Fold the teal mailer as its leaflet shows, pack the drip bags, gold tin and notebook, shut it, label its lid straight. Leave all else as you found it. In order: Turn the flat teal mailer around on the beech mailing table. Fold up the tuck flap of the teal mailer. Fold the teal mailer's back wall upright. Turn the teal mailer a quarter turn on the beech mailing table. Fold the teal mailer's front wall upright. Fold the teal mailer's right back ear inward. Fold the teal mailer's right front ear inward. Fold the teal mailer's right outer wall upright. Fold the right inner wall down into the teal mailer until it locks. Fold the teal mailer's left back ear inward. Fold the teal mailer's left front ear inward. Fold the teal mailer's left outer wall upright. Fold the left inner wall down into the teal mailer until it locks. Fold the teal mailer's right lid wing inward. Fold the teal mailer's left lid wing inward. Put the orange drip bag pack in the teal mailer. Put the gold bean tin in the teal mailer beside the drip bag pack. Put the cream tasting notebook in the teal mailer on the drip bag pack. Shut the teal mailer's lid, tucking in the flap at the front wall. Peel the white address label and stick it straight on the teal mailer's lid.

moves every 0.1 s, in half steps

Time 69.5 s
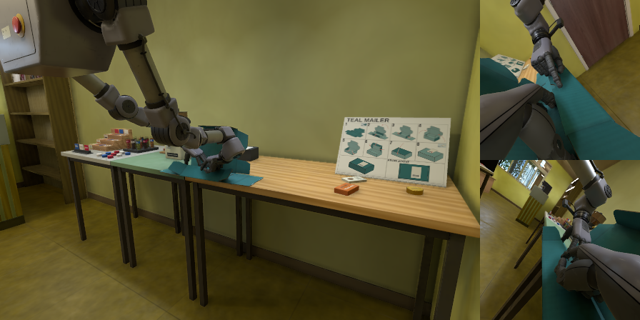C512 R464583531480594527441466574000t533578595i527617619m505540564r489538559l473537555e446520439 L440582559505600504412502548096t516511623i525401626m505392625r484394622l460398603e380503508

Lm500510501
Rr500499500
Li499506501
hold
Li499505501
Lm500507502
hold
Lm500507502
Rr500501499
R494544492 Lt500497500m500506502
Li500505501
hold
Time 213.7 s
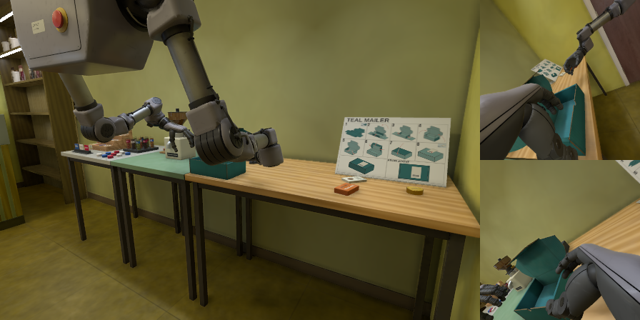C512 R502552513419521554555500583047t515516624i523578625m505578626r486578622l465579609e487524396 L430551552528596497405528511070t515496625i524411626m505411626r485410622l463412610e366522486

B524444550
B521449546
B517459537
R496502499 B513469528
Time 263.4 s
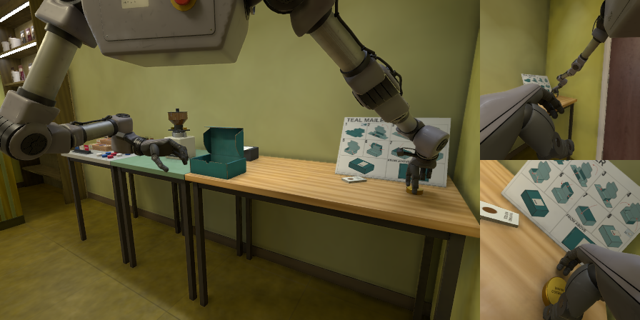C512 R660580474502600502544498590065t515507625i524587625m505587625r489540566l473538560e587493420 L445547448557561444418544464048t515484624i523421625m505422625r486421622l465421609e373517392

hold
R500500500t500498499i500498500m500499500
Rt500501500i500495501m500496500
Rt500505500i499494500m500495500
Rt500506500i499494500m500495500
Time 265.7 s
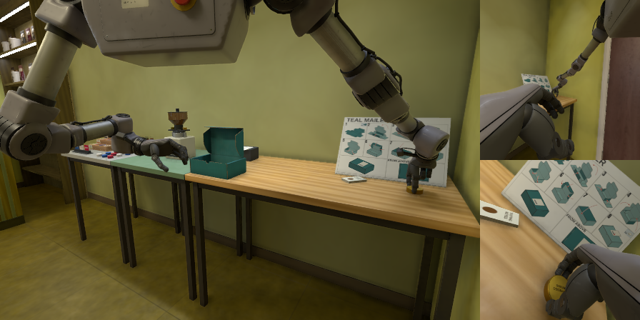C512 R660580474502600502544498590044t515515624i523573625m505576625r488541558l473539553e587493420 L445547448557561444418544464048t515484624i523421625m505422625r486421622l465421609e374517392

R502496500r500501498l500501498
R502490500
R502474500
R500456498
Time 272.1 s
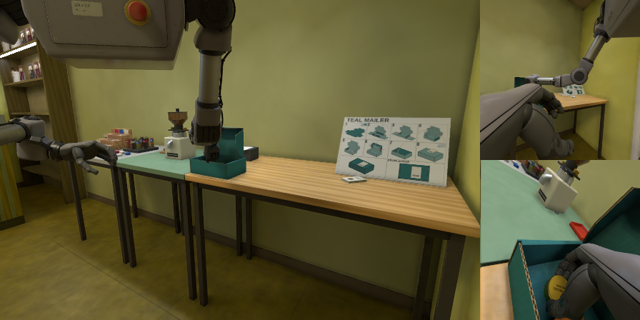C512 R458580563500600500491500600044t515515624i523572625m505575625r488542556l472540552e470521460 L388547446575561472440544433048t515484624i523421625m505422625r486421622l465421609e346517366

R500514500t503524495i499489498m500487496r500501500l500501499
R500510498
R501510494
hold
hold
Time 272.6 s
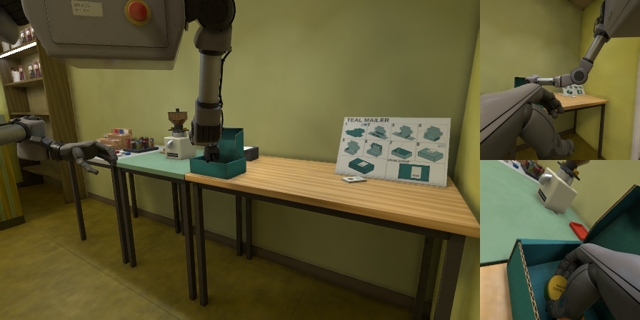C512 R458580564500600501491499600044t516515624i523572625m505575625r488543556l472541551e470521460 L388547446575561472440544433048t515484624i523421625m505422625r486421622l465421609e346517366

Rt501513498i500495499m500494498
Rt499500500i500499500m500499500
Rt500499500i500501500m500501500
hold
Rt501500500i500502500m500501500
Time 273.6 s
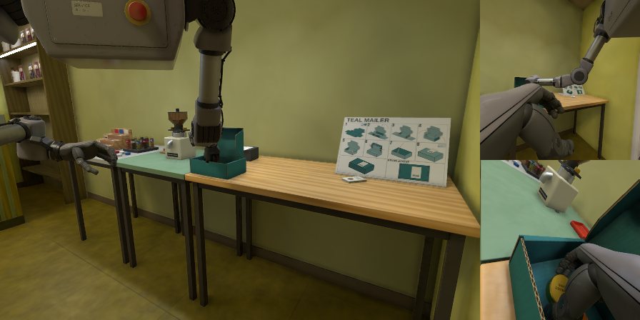C512 R458581563500600500491500600055t516509624i523578625m505581625r488542557l472540551e471521460 L388547446575561472440544433048t515484624i523421625m505422625r486421622l465421609e346517366

R500498500t499500500i501506500m500503500r500497507
R500492500r500498507l500499504
R500480500t500499500i500504500m500503500r500499505l500499504
R498464500t500499500r500500503l500499504
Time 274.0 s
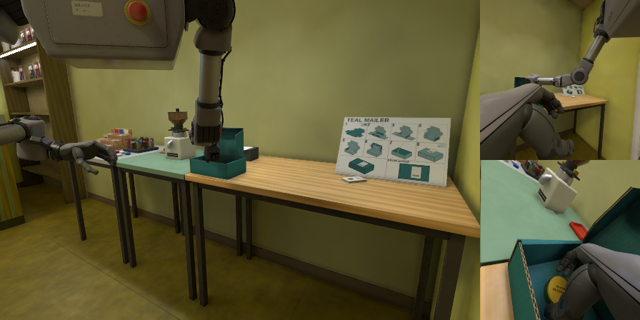C512 R458578563500600500491500600059t515510624i524584625m505584625r489540565l473539557e471521460 L388547446575561472440544433048t515484624i523421625m505422625r486421622l465421609e346517366

R497446497t500499500i500502500m500502500l500499503
R494430492r500500501l500499502
R497422479
R501424461
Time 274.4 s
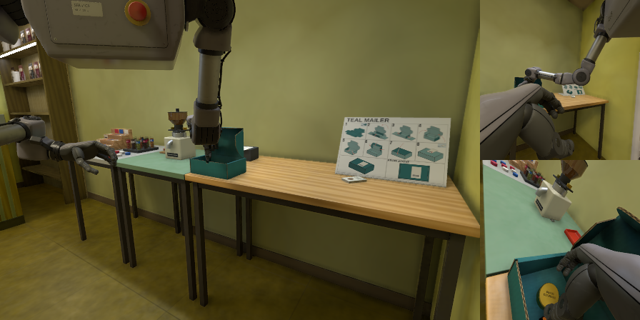C512 R457564560500600501491499600061t515509624i524585625m505585625r489540566l473538559e470522457 L388547446575561472440544433048t515484624i523421625m505422625r486421622l465421609e346517366

R513440437
R526460418
R536476408
R542486409
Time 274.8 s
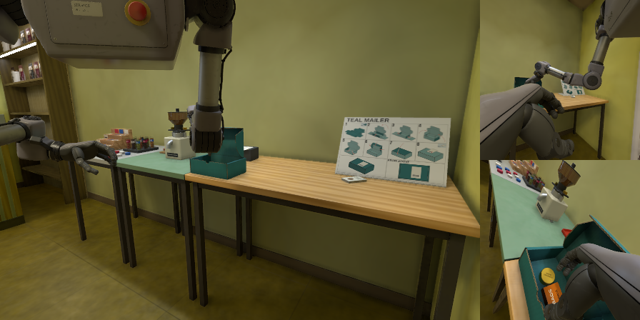C512 R463555543500600501491499600061t515509624i524585625m505585625r489540566l473538559e472526443 L388547446575561472440544433048t515484624i523421625m505422625r486421622l465421609e346517366

R539490423
R530494443
R516496469
R507498487
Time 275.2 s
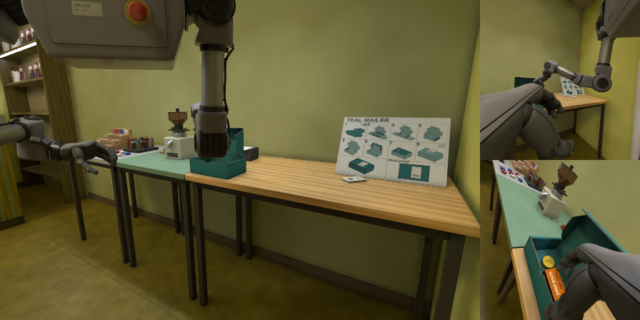C512 R468554533500600501491499600061t515509624i524585625m505585625r489540566l473538559e477528432 L388547446575561472440544433048t515484624i523421625m505422625r486421622l465421609e346517366

hold
hold
hold
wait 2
B500498497
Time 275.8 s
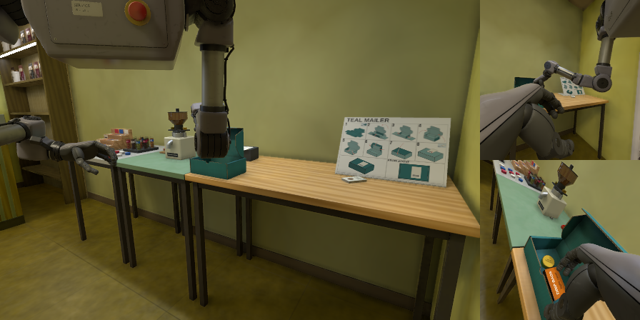C512 R468554533500600500491500600061t515509624i524585625m505585625r489540566l473538559e478528432 L388547446575561472440544433048t515484624i523421625m505422625r486421622l465421609e346517366

B500495494
B500493491
B500492489
B500492489
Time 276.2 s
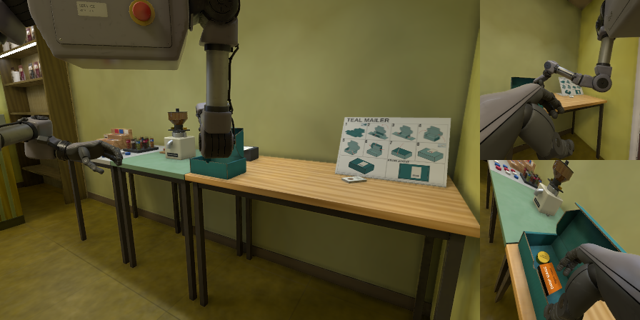C512 R475554533500600500494500600061t515509624i524585625m505585625r489540566l473538559e481528431 L392547448574561470438544435048t515484624i523421625m505422625r486421622l465421609e348517369

B500493491
B500496495
hold
hold
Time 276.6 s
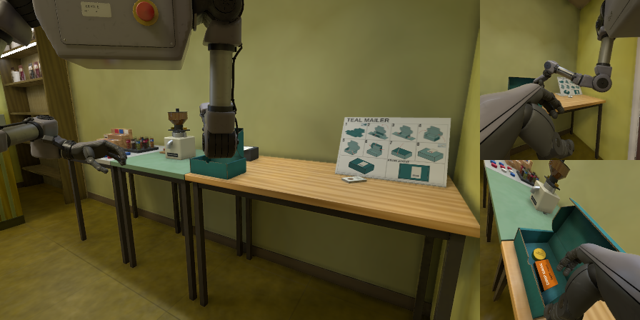C512 R478554532500600500495500600061t515509624i524585625m505585625r489540566l473538559e483528431 L394547449573561469437544436048t515484624i523421625m505422625r486421622l465421609e349517371

B500500499
hold
B500498498
B500497497
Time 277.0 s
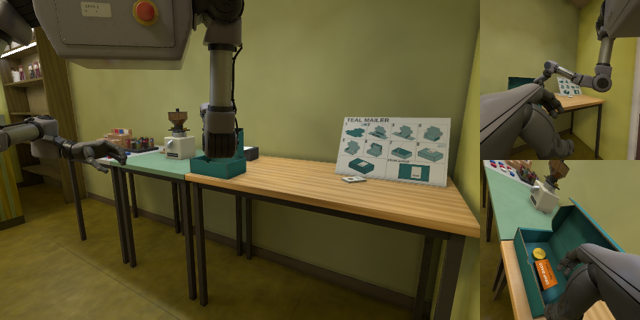C512 R479554532500600500496500600061t515509624i524585625m505585625r489540566l473538559e484528431 L395547449573561469437544436048t515484624i523421625m505422625r486421622l465421609e349517371

B500497496
B500498496
B500497496
B500497496
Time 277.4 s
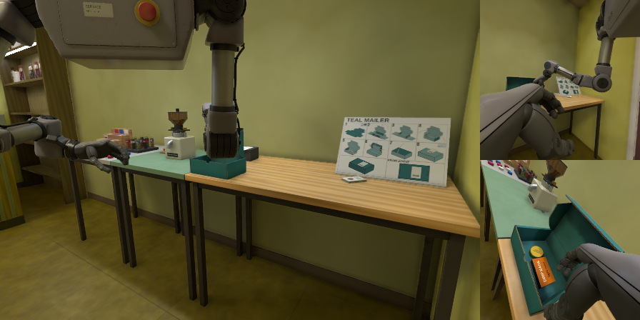C512 R481554532500600500497500600061t515509624i524585625m505585625r489540566l473538559e485528431 L397547450573561468436544437048t515484624i523421625m505422625r486421622l465421609e350517372

B500496496
B500496495
B500496494
B500496494
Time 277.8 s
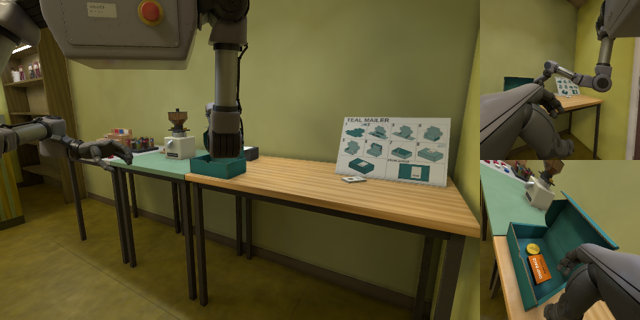C512 R485554532500600500499500600061t515509624i524585625m505585625r489540566l473538559e487528430 L399547451572561467435544438048t515484624i523421625m505422625r486421622l465421609e351517374

B500496494
B500495494
B500495493
B500495493
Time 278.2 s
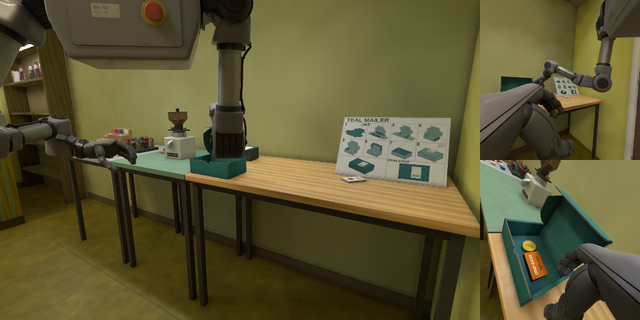C512 R490554531500600500501500600061t515509624i524585625m505585625r489540566l473538559e489528430 L402547452572561466434544439048t515484624i523421625m505422625r486421622l465421609e352517376

B500495493
B500494493
B500494492
B500494492
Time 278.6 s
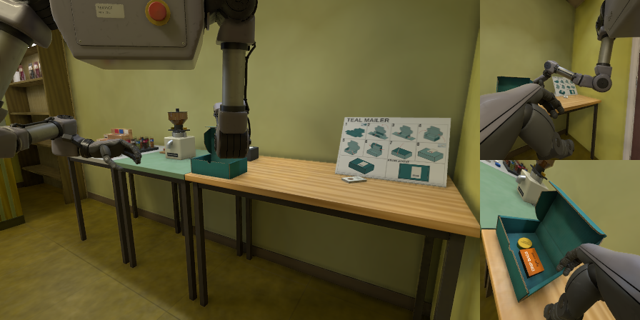C512 R495554531500600500503500600061t515509624i524585625m505585625r489540566l473538559e492528429 L405547453571561464432544441048t515484624i523421625m505422625r486421622l465421609e354517378

B500495492
B500495493
B500494493
B500494492
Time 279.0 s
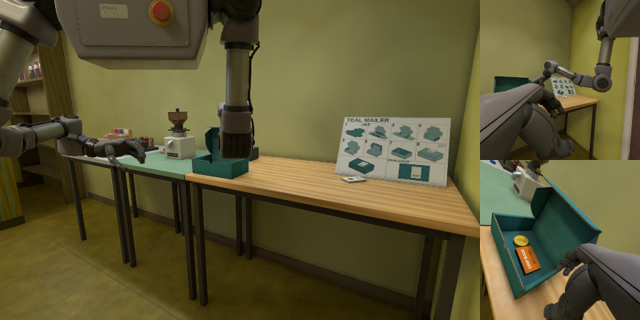C512 R499554530500600500505500600061t515509624i524585625m505585625r489540566l473538559e495528428 L409547455570561462431544442048t515484624i523421625m505422625r486421622l465421609e356517381

B500494492
B500495493
B500495493
B500495493
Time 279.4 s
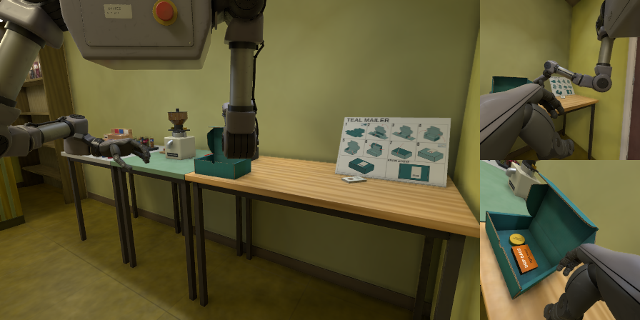C512 R505554529500600500507500600061t515509624i524585625m505585625r489540566l473538559e498528428 L412547456569561461430544444048t515484624i523421625m505422625r486421622l465421609e358517383

B500495493
Rm500500501 B500495494
B500495494
B500496494
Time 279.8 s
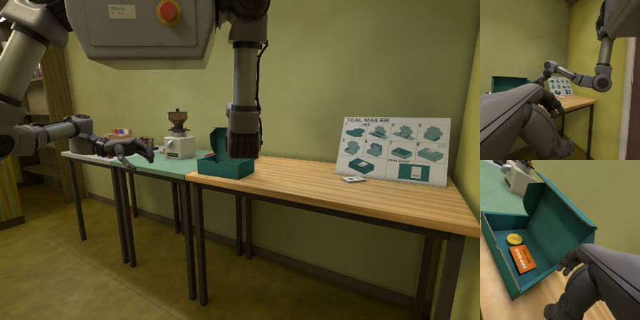C512 R509554528500600500509500600062t515509624i524585625m505586626r489540566l473538559e500528427 L415547457569561460429544445048t515484624i523421625m505422625r486421622l465421609e359517385

Rm500499500 B500496494
B500496495
B500496495
B500497495
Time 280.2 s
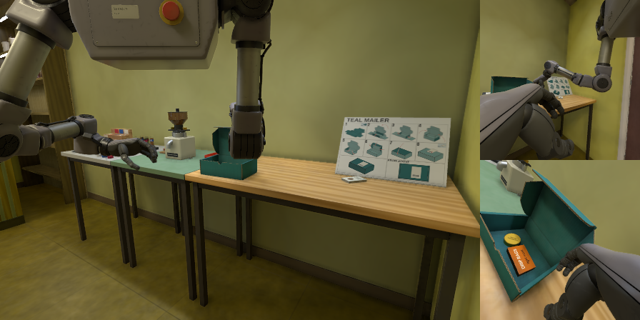C512 R512554527500600500510500599061t515509624i524585625m505585626r489540566l473538559e502528426 L417547457568561459428544446048t515484624i523421625m505422625r486421622l465421609e361517387

B500497496
Rm500500499 B500498497
B500498497
B500498497
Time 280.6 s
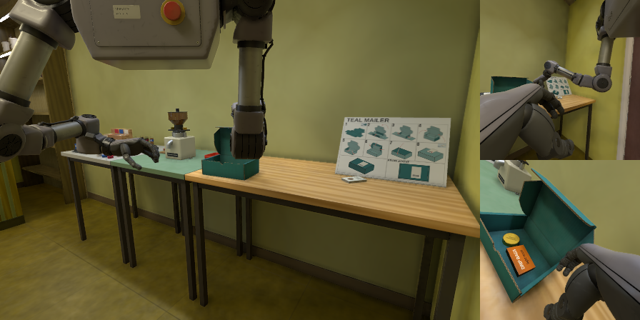C512 R514554527500600500511500599061t515509624i524585625m505585625r489540566l473538559e504528426 L419547458567561458427544447048t515484624i523421625m505422625r486421622l465421609e361517388

hold
B500499499
B500499499
hold
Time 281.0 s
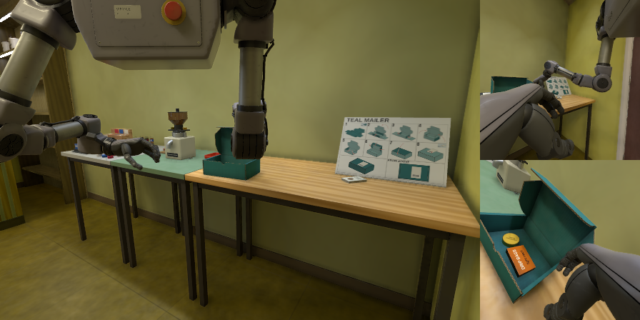C512 R515554527500600500512500599061t515509624i524585625m505585625r489540566l473538559e504528426 L419547458567561458427544447048t515484624i523421625m505422625r486421622l465421609e362517388

B500495494
B500485479
B499471461
B498460446
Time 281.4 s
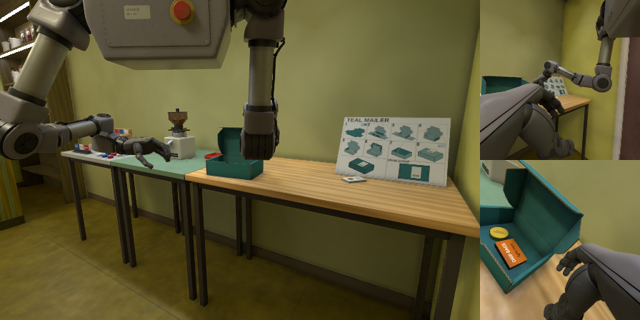C512 R532554522500600500519500598061t515509624i524585625m505585625r489540566l473538559e511528423 L431547461564561453424544453048t515484624i523421625m505422625r486421622l465421609e367517394

B498457442
B499460445
B499470460
B499485480
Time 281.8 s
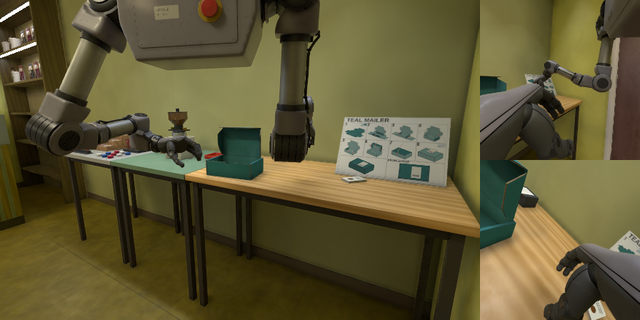C512 R564554509500600500533500594061t515509624i524585625m505585625r489540566l473538559e530528414 L455547463557561444418544464048t515484624i523421625m505422625r486421622l465421609e383517407

hold
hold
hold
R502500499
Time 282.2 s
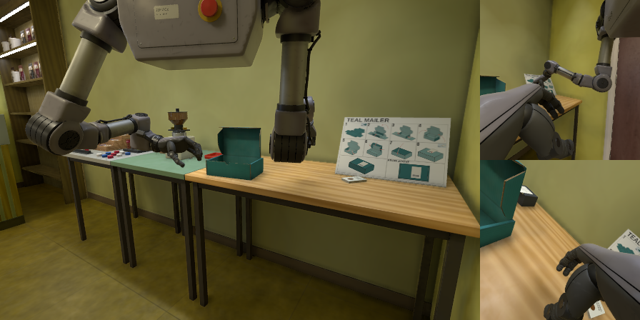C512 R563554509500600500533500594061t515509624i524585625m505585625r489540566l473538559e530528413 L454547463557561444418544464048t515484624i523421625m505422625r486421622l465421609e383517407

hold
hold
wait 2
Rt500497500i500504501m500502500r500499502
Rt500490500i501511501m500508501r500499518l501498509
